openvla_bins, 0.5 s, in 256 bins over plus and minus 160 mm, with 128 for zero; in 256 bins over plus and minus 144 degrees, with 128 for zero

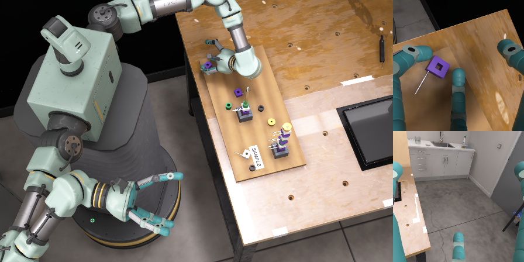R -62 186 1220, 98 20 -4, -21 98 -6, 142, tips 0 -82 147, 71 41 147, -71 41 147. L 56 -279 1984, -53 -23 81, -19 -90 -39, 61, tips 0 62 147, 40 -23 147, -7 -4 147. Camera 1749, -2 -41 -91

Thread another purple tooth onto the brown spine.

128 128 128 128 128 128 255 128 128 128 128 128 128 128 128 128 128 132 136 128 128 127 109 128 128 128 128 128 128 128 128 128
